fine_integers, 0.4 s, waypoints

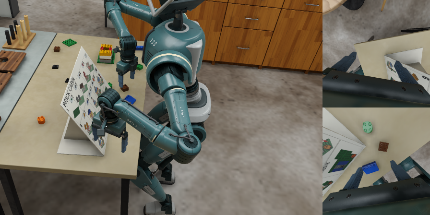R 236 -46 855, 0 0 -100, -51 -86 0, 79. L 249 419 899, -1 0 -100, 92 -40 -1, 110. Base. Camera 117 1258 1802, -4 -76 -64, -99 -3 10
23613,-4613,85535,30271,-8367,-69,7939,24900,41887,89869,-26207,-17178,63,11000,0,0,0

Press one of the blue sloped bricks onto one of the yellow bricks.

20996,263,81663,30824,-6306,-210,8239,24908,41877,89836,-26216,-17184,66,11000,-11,12,0
